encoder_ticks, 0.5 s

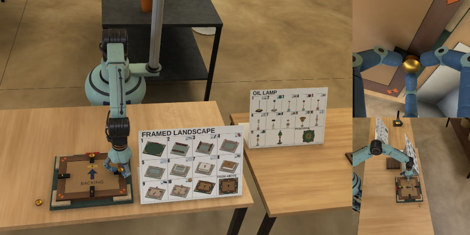R joints 1 40 79 0 53 -87, 574 -6 45, 0 1 -100, 7 100 1, 29, tips 0 -22 132, 19 11 132, -19 11 132. Torso joints 266. Base. Camera 1537 -32 1221, -72 18 -67, 17 98 8
2056,2498,2946,2054,2653,1060,29,0,-22,132,19,11,132,-19,11,132,266,0,0,2048

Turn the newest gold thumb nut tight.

2054,2497,2948,2048,2651,488,19,0,-17,132,15,9,132,-15,9,132,266,0,0,2048
